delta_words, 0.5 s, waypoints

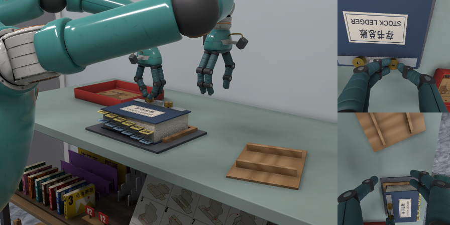R 129 232 1065, 0 100 0, -66 0 -75, 69, tips 0 -43 146, 12 43 146, -12 43 147. L -59 303 1266, 0 100 1, -76 0 65, 13, tips 0 16 145, 12 -14 146, -12 -15 146. Base. Camera 406, 0 28 96, 100 -1 0

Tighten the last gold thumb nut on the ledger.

R right 0 open 1t500500500i500500500m500500500 L right 1 down 5 away 1 cw 65 tipleft 1 close 13t500497499i500502500m500502500 B500500500
